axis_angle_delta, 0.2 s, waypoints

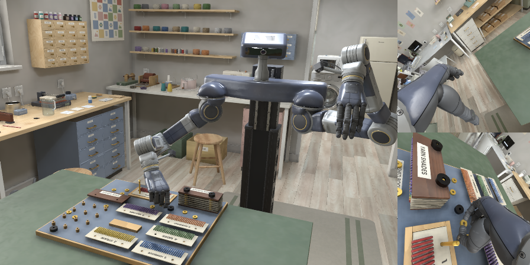R 488 -251 847, 0 0 -100, 62 78 0, 4, tips 17 33 106, 18 60 107, 6 44 65, -10 41 58, -22 41 52. L 443 322 1211, 0 0 -100, -100 0 0, 96, tips 15 12 123, 21 -106 124, 4 -106 125, -13 -107 122, -28 -104 102. Base. Camera 1509 271 1482, -90 -34 -29, -36 93 3

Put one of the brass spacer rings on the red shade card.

right position: -0.9 -0.4 2.7; rotation: 0.00 0.01 1.00 4.0; gripper: 0.0; thumb: 0.1 1.1 -0.6; index: 0.2 -1.1 -0.6; middle: 0.0 0.1 -0.2; ring: 0.0 0.0 0.0; little: 0.0 0.1 -0.2
left position: 0.0 0.0 0.0
base: 0.0 0.0 0.0
